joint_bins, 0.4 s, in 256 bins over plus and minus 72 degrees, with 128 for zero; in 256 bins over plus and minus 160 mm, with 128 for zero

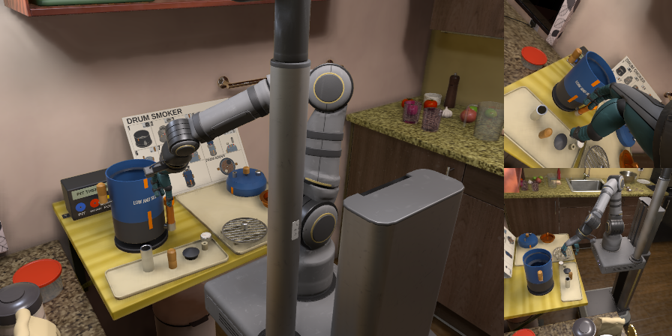R joints -89 -19 -46 131 -57 47 79, 377 174 213, 1 0 -100, 100 -3 1, 46, tips 13 10 105, 20 69 105, 5 69 105. Torso joints 595. Base. Camera -489 519 718, 74 -52 -43, -57 -82 0

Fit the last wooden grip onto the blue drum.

134 160 128 138 118 99 162 147 128 128 128 128 128 128 128 128 128 128 128 128 128
